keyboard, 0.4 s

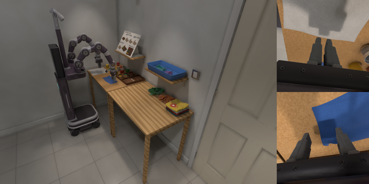R -312 899 1870, 1 100 1, -55 0 84, 58. L -563 851 2186, 4 100 -7, 84 0 54, 11. Base. Camera 951, 1 50 86, 100 -2 0

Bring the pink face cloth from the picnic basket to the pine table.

R> a3 f25 w9 k2 l1
